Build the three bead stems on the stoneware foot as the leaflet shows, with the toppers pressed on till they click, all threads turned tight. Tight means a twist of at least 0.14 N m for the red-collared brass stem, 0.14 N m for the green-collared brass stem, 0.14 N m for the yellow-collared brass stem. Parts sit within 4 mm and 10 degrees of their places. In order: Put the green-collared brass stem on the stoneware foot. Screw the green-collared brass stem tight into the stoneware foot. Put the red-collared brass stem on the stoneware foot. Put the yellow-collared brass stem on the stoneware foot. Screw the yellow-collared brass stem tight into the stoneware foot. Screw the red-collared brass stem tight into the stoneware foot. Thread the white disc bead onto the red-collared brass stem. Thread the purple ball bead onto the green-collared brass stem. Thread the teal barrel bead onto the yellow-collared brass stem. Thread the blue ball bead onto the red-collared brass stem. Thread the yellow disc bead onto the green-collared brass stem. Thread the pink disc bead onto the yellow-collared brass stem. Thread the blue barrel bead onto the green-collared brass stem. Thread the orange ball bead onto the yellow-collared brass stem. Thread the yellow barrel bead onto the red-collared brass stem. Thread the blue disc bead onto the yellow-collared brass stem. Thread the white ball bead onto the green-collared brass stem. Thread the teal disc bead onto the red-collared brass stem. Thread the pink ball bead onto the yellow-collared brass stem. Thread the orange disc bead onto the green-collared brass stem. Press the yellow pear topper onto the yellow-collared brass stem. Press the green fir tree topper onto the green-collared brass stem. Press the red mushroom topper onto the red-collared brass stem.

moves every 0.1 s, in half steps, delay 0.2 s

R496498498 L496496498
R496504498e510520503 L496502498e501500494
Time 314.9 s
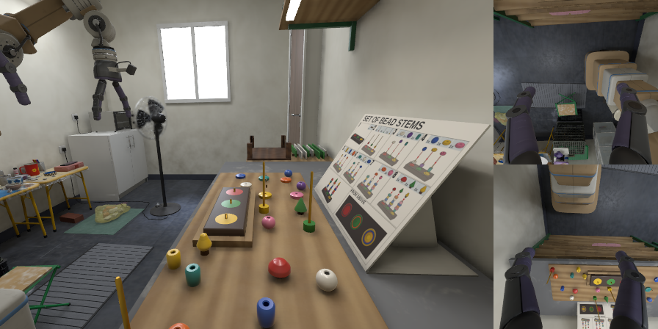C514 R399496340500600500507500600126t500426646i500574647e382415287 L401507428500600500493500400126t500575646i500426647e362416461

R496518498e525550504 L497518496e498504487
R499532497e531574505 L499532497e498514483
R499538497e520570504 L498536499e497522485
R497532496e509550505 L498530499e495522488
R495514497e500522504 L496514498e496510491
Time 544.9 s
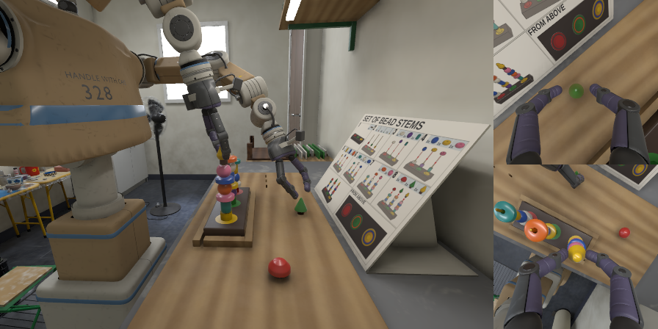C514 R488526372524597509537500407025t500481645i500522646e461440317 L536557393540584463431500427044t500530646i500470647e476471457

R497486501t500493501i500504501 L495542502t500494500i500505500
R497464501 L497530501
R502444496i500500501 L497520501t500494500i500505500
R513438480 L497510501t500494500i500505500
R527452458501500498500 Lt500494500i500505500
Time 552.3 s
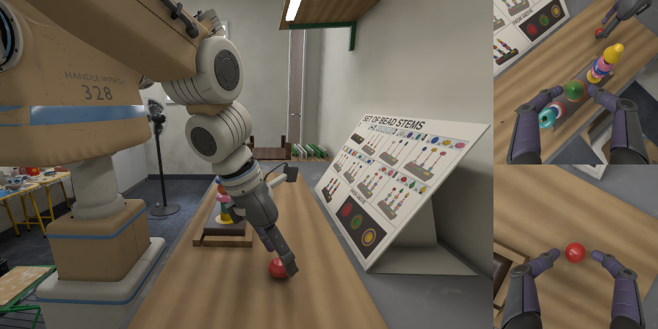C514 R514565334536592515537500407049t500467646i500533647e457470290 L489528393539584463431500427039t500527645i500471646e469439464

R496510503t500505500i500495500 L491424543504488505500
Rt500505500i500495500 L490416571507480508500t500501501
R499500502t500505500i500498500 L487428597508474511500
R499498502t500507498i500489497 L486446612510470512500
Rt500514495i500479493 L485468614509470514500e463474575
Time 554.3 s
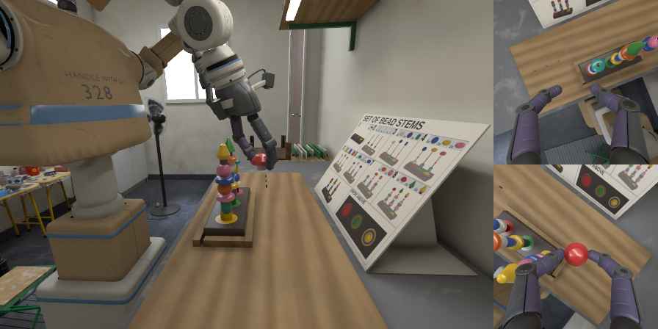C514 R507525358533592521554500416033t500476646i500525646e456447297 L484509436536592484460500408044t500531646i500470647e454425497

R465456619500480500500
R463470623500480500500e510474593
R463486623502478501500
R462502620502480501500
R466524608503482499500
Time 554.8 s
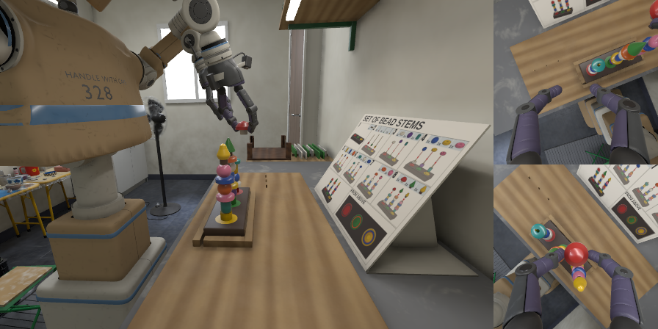C514 R498514389529592526569499427033t500476646i500525646e460437319 L484509436536592484460500408044t500531646i500470647e454425497

R471540589501486498500
R480550560501492498500
R486552536502494501500
R493542514
R495530504501496498500
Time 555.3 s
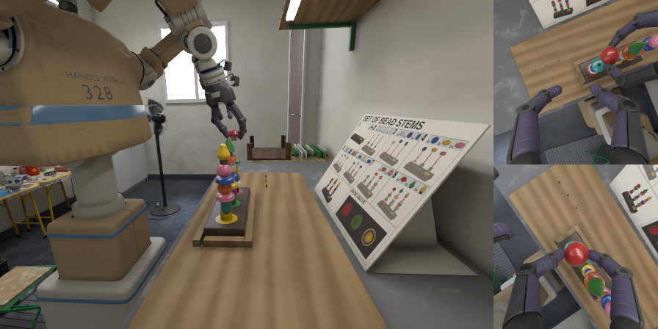C514 R491523413525592530577499436033t500476646i500525646e462441340 L484509437536592484460500408044t500531646i500470647e454425497

R496514500501498498500
R496504498
hold
hold
hold
hold
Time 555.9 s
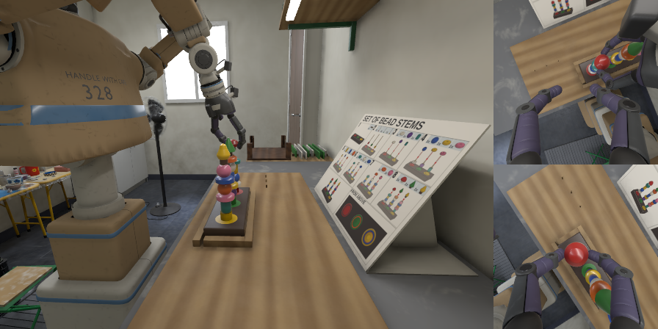C514 R491529415524592531579500438033t500476646i500525646e464446343 L484509436536592484460500408044t500531646i500470647e454425497

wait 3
R498496495 L497496496
hold
R498498495
R497498496 L497498496
hold
R496498498
R496504498
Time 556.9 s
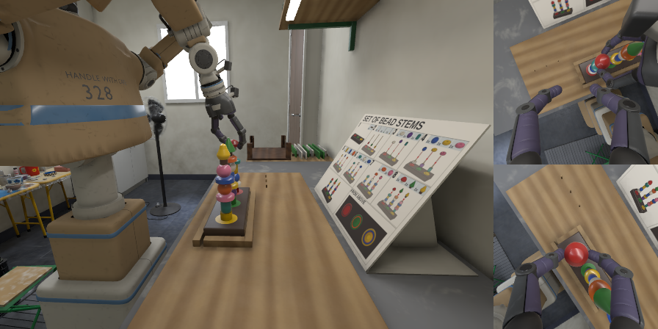C514 R491529414524592531579500438033t500476646i500525646e464446342 L484509436536592484460500408044t500531646i500470647e454425497

R496510500
R496508500
R496502498
hold
hold
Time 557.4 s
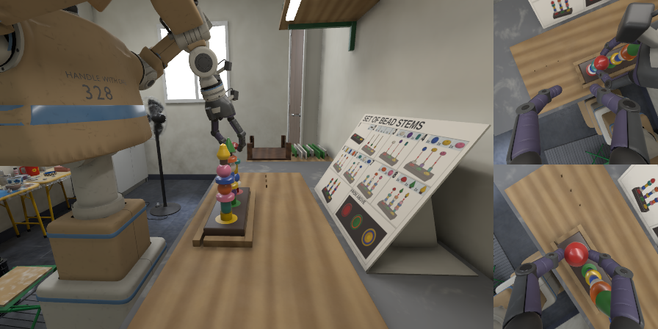C514 R491531414524592531579500438033t500476646i500525646e464447342 L484509436536592484460500408044t500531646i500470647e454425497

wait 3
R496500498
R496502498
R498504499
R498506499
R496508498
R496508498
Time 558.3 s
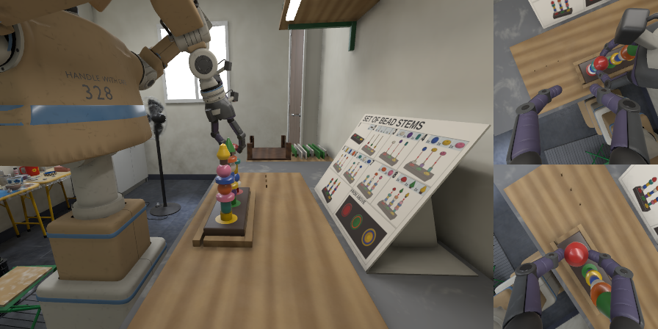C514 R491532414524592531579500438033t500476646i500525646e464447343 L484509436536592484460500408044t500531646i500470647e454425497

hold
hold
hold
R496506498
R498514499
R499516497
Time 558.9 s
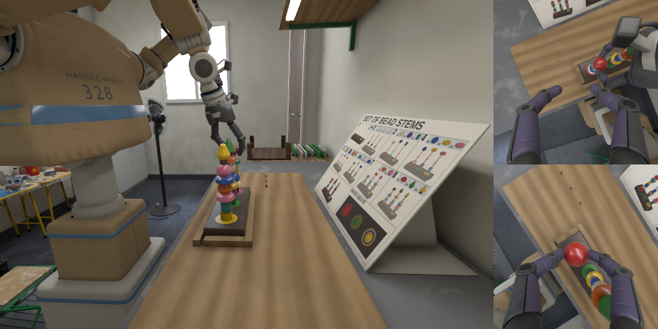C514 R490533414524592531579500438033t500476646i500526646e465449343 L484509436536592484460500408044t500531646i500470647e454425497

R497516496
R497516496
hold
R499502497t500518493i500482494
L496496498
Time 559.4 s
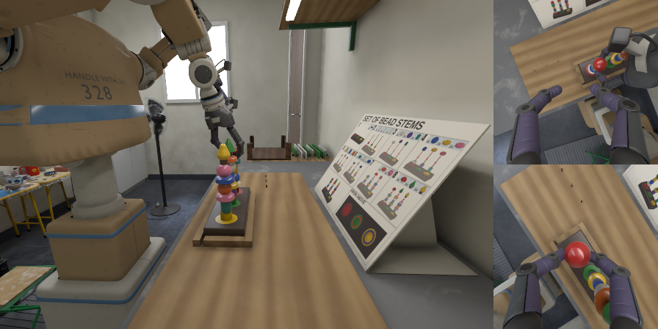C514 R490537414524592531579500438019t500480644i500516643e465451343 L484509436536592484460500408044t500531646i500470647e454425497

Rt500518493i500478492
R496506498t500524488i500467483
R498510499t500524488i500465481
R499512497t500525487i500464480
R497514496
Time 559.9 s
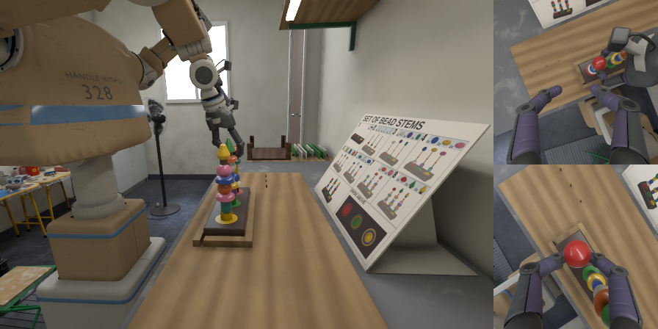C514 R490537414524592531578500438012t500486643i500514643e465451343 L484509436536592484460500408044t500531646i500470647e454425497

Ri500464479
hold
hold
R498518499
R498520499
R496522498
